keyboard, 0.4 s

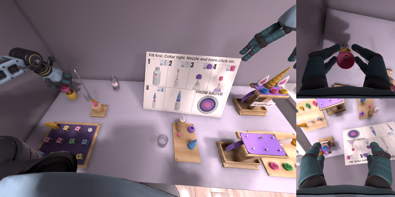R 362 196 310, 0 100 0, -96 0 29, 112, tips 19 -66 131, 19 66 131, -19 66 131, -19 -66 131. L -458 457 458, -4 94 34, 99 0 11, 23, tips 19 21 129, 19 -18 129, -19 -29 131, -19 30 131. Base. Head 17 52. Camera 559, 0 79 62, 100 0 0

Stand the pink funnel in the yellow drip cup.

L> f23 w1 z11 thumb 0 8 2 index 0 -9 2 middle 0 -9 2 ring 0 9 1
